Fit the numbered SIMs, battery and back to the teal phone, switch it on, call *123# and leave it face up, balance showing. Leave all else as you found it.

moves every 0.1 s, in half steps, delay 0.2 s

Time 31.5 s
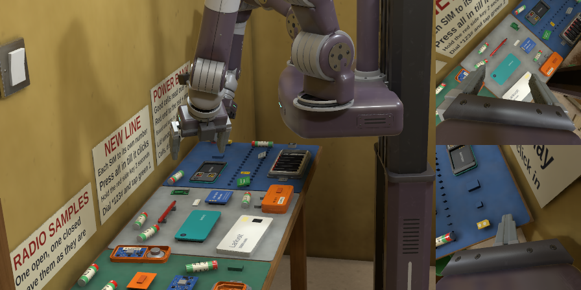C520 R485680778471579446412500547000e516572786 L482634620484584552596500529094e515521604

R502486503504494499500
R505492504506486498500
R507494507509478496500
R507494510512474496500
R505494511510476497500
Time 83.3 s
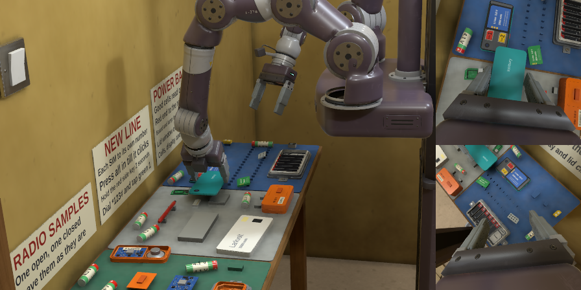C520 R525648742459584463433500574086e570540736 L488673683515582555597500474071e499559644

L515502594
L513506579
L508508552
L503508528
hold
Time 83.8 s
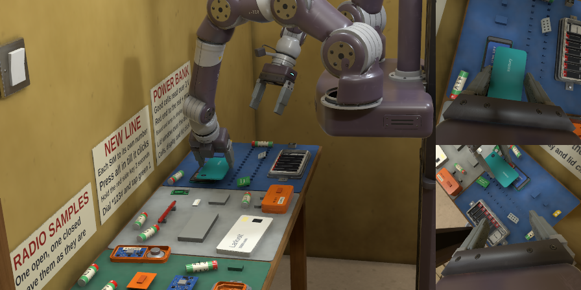C520 R525648742459584463433500574086e570540736 L492674708515583554597500474071e505562661

L501500501
hold
hold
hold
hold
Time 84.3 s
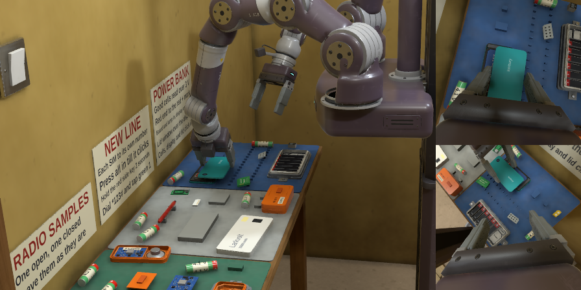C520 R525648742459584463433500574086e570540736 L492676712515582555597500474071e506564664

hold
L501498496
hold
hold
L500498497
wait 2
L497500503
L490502507
L483504514
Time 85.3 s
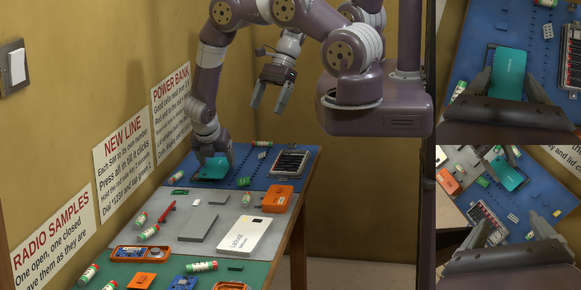C520 R525648742459584463433500574086e570540736 L492676712515582555597500474071e505564664

L476506519
L478508517
L482508513
L490508507501500501500
L497508500
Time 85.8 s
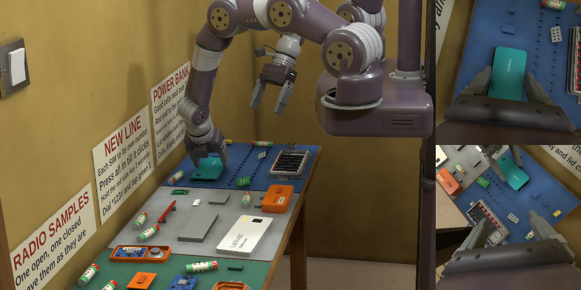C520 R525648742459584463433500574086e570540736 L487678716515582555597500474071e504568665

L500506497
L501504499
L501502499
L501500499500500500507
hold
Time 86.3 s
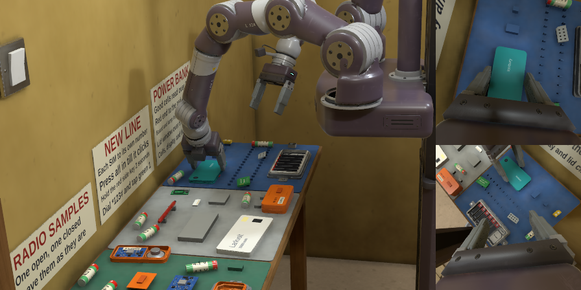C520 R525648742459584463433500574086e570540736 L486680717515582555597500474072e503571666

hold
hold
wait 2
L503488497
L503480497
hold
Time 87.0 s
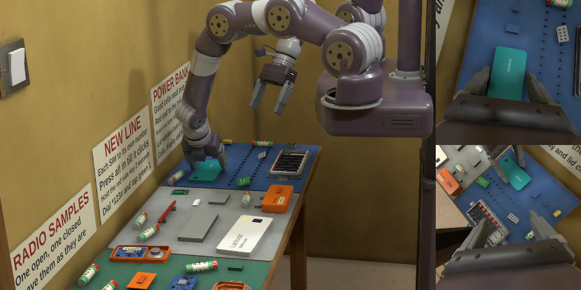C520 R525648742459584463433500574086e570540736 L486680717515582555597500474079e503571666

L501494499
hold
hold
L500498497500500500460
L500498497500500500460
L501498499500500500460
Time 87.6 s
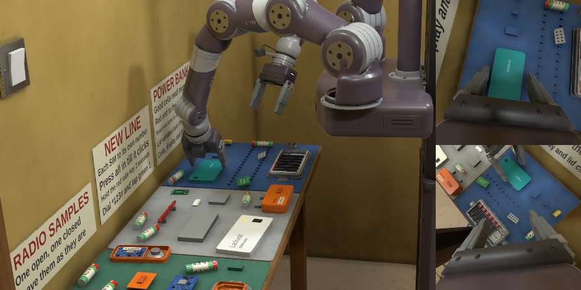C520 R525648742459584463433500574086e570540736 L486678717515582555597500474079e504569665

L501498499500500500481
hold
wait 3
L503500497
L503504497
L501506496
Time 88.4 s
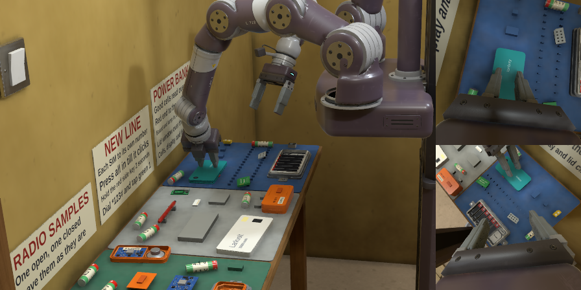C520 R525648742459584463433500574086e570540736 L486678717515582555597500474030e504569665

L500510497
L501512499
L501514499
L503520497
L503524497500500500500
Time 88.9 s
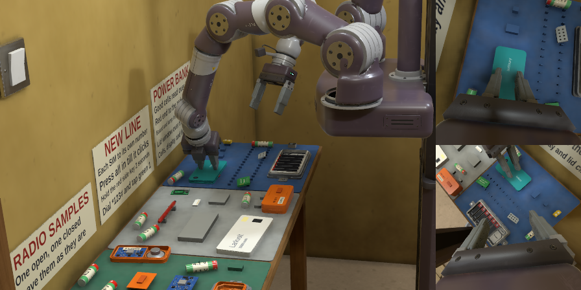C520 R525648742459584463433500574086e570540736 L486679717515582555597500474031e503571665

L503524497
hold
hold
hold
L504504499
L504488499
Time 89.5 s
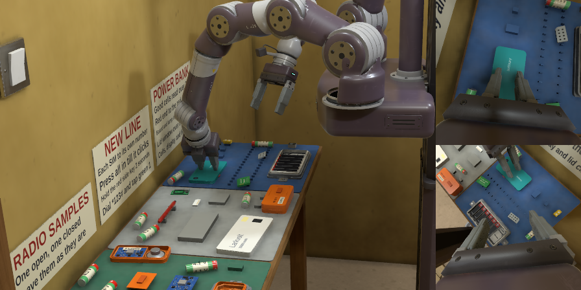C520 R525648742459584463433500574086e570540737 L486680717515581556597500474031e503572665

L503482500503500500500
L501482499510500498540
L504488499514500497540
L503490500517500497537
L501492499515500495500
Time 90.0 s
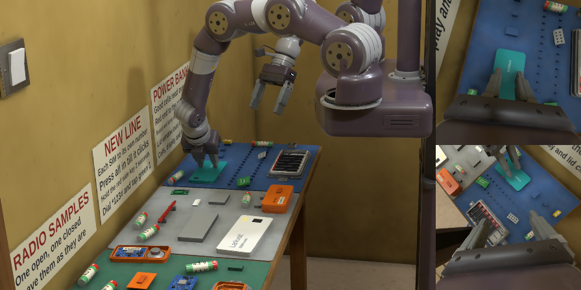C520 R524648742459584463433500574086e570540736 L486678717516580558597500474044e503570664

L500492497514500497500
L501494499
hold
hold
hold
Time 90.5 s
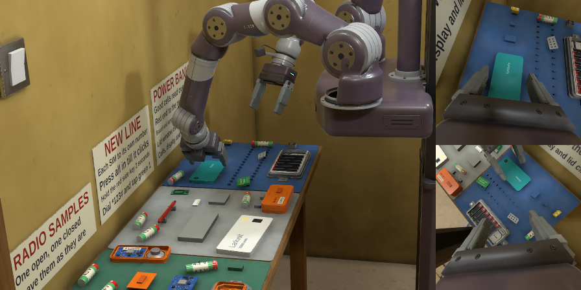C520 R525648742459584463433500574086e570540736 L486676717518572567597500475081e502572661

hold
L501506499
L501512499
L503518500
L503520500
L503518497
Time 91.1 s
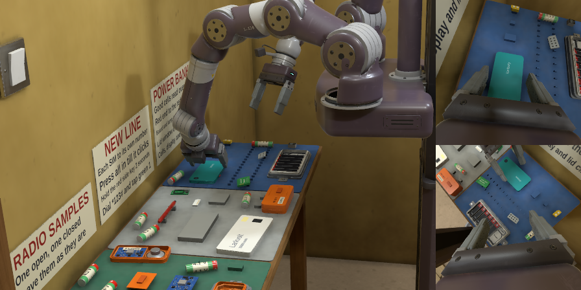C520 R525648742459584463433500574086e570540736 L486678717518572567597500474081e501573661

L501510499
L501504499
hold
hold
L501498499500500500484
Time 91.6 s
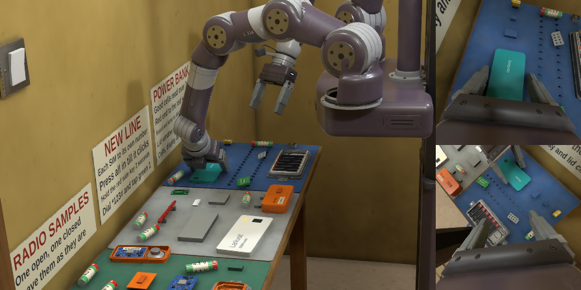C520 R525648742459584463433500574086e570540736 L486681718518572567597500474081e501577662

hold
hold
hold
hold
L500498497500500500493
L500498497500500500504
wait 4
R501498496499504496500 L503492497
R500498494496510493500e489492506 L503484497e501494499
